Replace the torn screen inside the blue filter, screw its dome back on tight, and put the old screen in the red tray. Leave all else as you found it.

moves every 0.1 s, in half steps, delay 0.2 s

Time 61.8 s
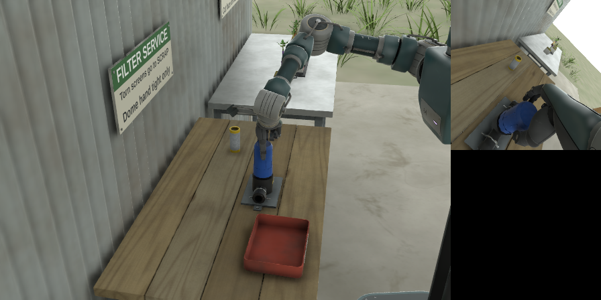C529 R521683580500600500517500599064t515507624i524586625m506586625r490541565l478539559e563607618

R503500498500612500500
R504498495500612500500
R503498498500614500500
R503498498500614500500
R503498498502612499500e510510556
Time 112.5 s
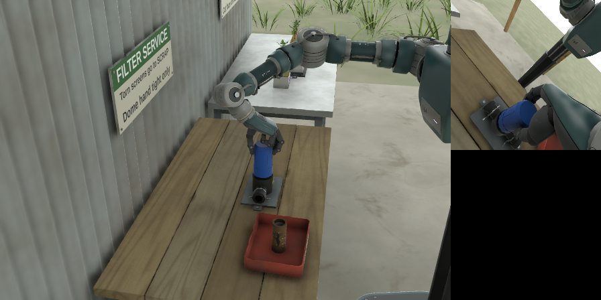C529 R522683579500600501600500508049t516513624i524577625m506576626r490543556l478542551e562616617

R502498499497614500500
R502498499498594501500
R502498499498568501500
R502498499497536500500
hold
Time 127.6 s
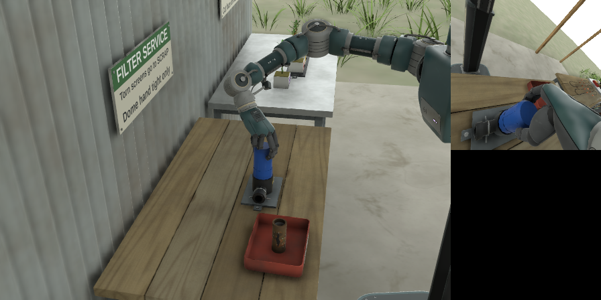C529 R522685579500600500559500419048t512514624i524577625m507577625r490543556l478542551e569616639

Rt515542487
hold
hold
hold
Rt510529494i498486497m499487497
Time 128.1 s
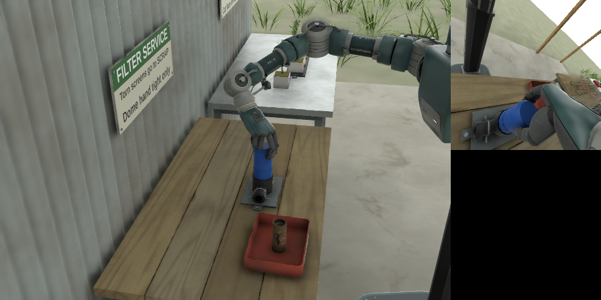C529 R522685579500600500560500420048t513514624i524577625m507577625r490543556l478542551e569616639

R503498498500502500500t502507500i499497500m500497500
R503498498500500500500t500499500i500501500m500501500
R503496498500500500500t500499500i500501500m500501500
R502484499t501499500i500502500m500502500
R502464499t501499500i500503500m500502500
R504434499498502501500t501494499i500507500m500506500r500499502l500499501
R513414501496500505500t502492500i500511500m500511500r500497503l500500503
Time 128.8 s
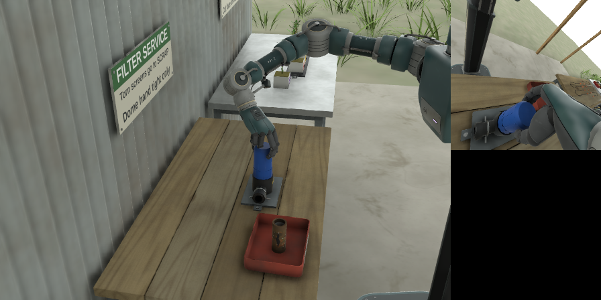C529 R522683579500600500561500420054t513510624i524580625m507579626r490543556l478542551e569616639

R537410508485494518500t502489500i499514500m500515500r500498506l500499504
R564420514475486527500t501493500i499509500m499510500r500499504
R573442517472482530500i499503500m499504500l501497504
R565466513475484527500r500500502l501498503
R546482507481488521500l501499503
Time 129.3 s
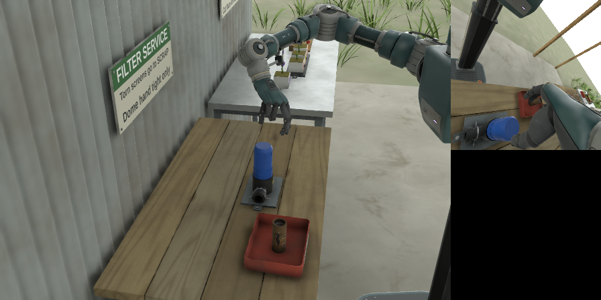C529 R531661581485598487566500425081t515499624i524595626m506595626r490540562l478541555e578607652

R529488504488492514500r500500502
R517494500493496507500r500500502
R506498498497498502500r500500502l500500501
Rt501501501r500500502
R502500499
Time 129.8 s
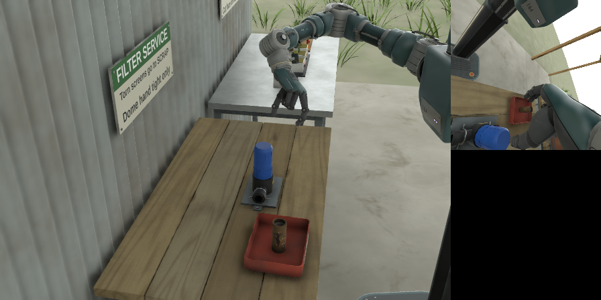C529 R539657582472592472572500430081t514499624i523594626m506595626r490540565l479539559e590609665

Rt500501500
hold
hold
hold
hold
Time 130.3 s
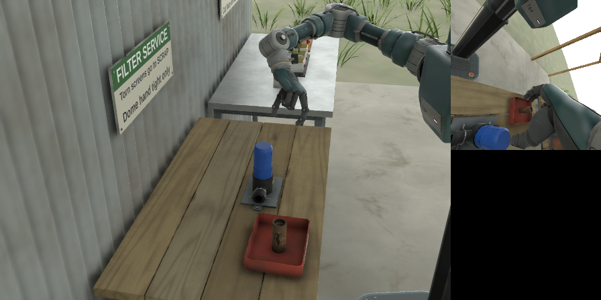C529 R539658582473592472572500431080t515500624i523594626m506595626r490540566l479539560e590609665

hold
hold
hold
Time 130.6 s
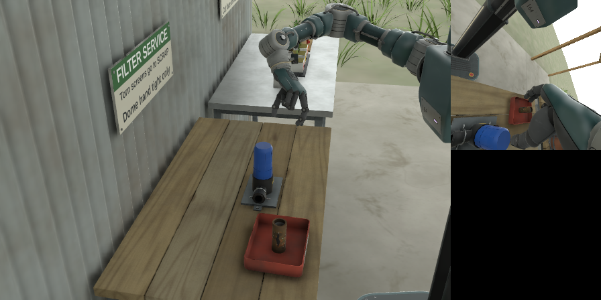C529 R539658582473592472572500431080t515500624i523594626m506595626r490540566l479539560e590609665

hold
hold
hold
hold
hold
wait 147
done
